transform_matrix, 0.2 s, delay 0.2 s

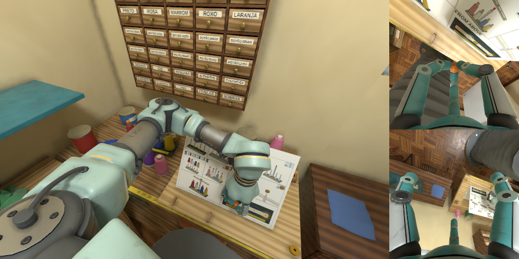R 336 -340 1404, 0 0 -100, 0 100 0, 142, tips 0 -82 147, 71 41 147, -71 41 147. L 378 74 1004, 1 -1 -100, 96 -27 1, 12, tips 0 14 145, 12 -7 145, -12 -7 146. Base. Camera 96 46 1536, 63 43 -65, 57 -82 0
right matrix: -1.000 0.000 -0.004 0.336 0.000 1.000 0.001 -0.340 0.004 0.001 -1.000 1.404; gripper: 0.142; thumb: 0.000 -0.082 0.147; index: 0.071 0.041 0.147; middle: -0.071 0.041 0.147
left matrix: 0.267 0.964 0.006 0.378 0.964 -0.267 -0.007 0.074 -0.005 0.008 -1.000 1.004; gripper: 0.012; thumb: 0.000 0.014 0.145; index: 0.012 -0.007 0.145; middle: -0.012 -0.007 0.146
base: 0.000 0.000 0.000

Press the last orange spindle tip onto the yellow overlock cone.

right matrix: -1.000 0.000 -0.003 0.336 0.000 1.000 -0.001 -0.339 0.003 -0.001 -1.000 1.405
left matrix: 0.267 0.964 0.001 0.395 0.964 -0.267 -0.005 0.173 -0.005 0.002 -1.000 1.061; gripper: 0.000; thumb: 0.000 -0.005 0.135; index: -0.012 0.006 0.128; middle: 0.012 0.007 0.128
